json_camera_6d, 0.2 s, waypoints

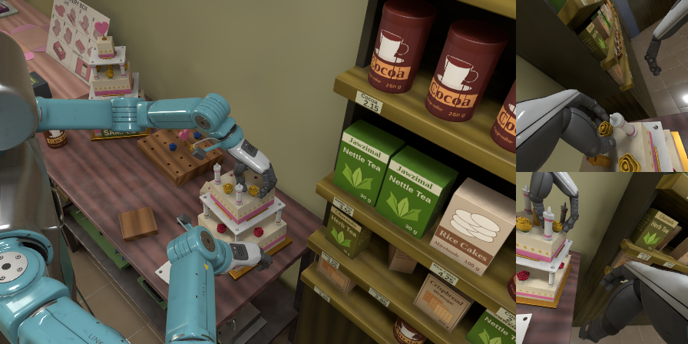R -42 209 967, -12 53 84, 95 -17 24, 78, tips 15 0 124, 21 93 125, 4 93 125. L -12 43 1084, -3 74 67, -97 -19 17, 28, tips 14 -25 124, 24 -69 125, 6 -68 125. Base. Camera 1007, 3 -73 -68
{"right": {"position": [-0.042, 0.209, 0.967], "rotation": [-0.273, -0.831, 0.484, 0.954, -0.170, 0.245], "gripper": 0.078, "thumb": [0.015, 0.000, 0.124], "index": [0.021, 0.093, 0.125], "middle": [0.004, 0.093, 0.125]}, "left": {"position": [-0.012, 0.043, 1.084], "rotation": [-0.253, 0.640, -0.725, -0.967, -0.187, 0.171], "gripper": 0.028, "thumb": [0.014, -0.025, 0.124], "index": [0.024, -0.069, 0.125], "middle": [0.006, -0.068, 0.125]}, "base": [0.000, 0.000, 0.000]}

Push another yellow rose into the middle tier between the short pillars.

{"right": {"position": [-0.042, 0.209, 0.967], "rotation": [-0.273, -0.831, 0.484, 0.954, -0.171, 0.245], "gripper": 0.078, "thumb": [0.015, 0.000, 0.124], "index": [0.021, 0.093, 0.125], "middle": [0.004, 0.092, 0.125]}, "left": {"position": [-0.012, 0.043, 1.083], "rotation": [-0.253, 0.640, -0.725, -0.967, -0.187, 0.172], "gripper": 0.034, "thumb": [0.015, -0.023, 0.124], "index": [0.024, -0.072, 0.125], "middle": [0.006, -0.072, 0.125]}, "base": [0.000, 0.000, 0.000]}
